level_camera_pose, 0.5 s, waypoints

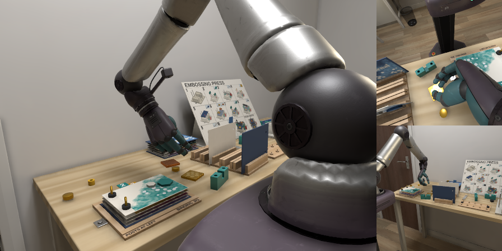R -14 198 654, 55 73 41, 23 34 -91, 13, tips 15 33 124, 24 61 126, 6 60 126, -10 40 66, -22 39 60. Base. Camera 298, -1 21 98, 100 3 0
R496550414555573541523534409013t500500500i500500500m500500500r500500500l500500500 B500500500

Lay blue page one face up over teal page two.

R507543425559552561570504429013t500501500i501500499m501500499
